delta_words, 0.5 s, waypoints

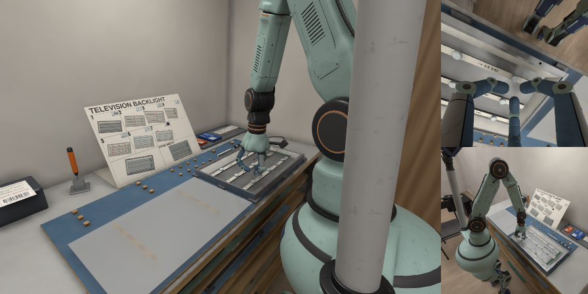R 121 379 710, 0 100 0, -70 0 -72, 21, tips 0 -19 132, 16 9 132, -16 9 133. Base. Camera 440, 1 37 93, 100 -1 0

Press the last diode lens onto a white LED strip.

R right 0 open 1t500500500i500500500m500500500 B501479499
